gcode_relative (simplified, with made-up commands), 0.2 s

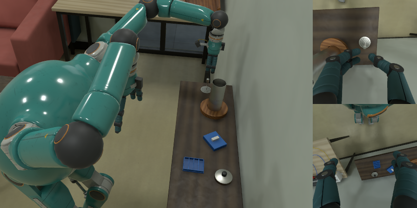R 302 -31 296, 0 0 -100, 0 100 0, 126, tips 0 -75 146, 12 74 147, -12 74 147. L 472 522 128, 0 0 -100, -11 99 0, 18, tips 0 17 144, 12 -18 146, -12 -18 146. Base. Camera 582 -670 950, -21 71 -67, 95 31 3

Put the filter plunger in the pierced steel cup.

T2 G91 G1 X-2.1 Y2.5 Z-21.8 A0.0 B0.0 C0.0 S22.3
